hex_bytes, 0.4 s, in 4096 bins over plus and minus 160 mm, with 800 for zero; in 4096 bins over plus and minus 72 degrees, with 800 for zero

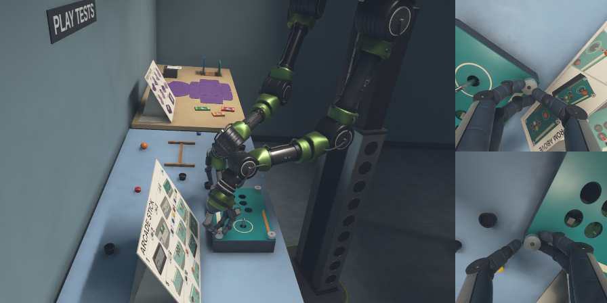R 12 741 1142, 0 100 0, 59 0 -81, 30, tips 0 -24 146, 12 23 147, -12 23 147. L 31 735 870, 0 100 0, -82 0 -57, 1, tips 0 10 143, 12 -18 147, -12 0 141. Base. Camera 820, 4 46 89, 100 -8 0

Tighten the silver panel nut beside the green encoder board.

8027F6808801802833D898008418018007B88018007C280181B7EC83A7FC8047CDFB080091C8708006FB85480071A844800800800
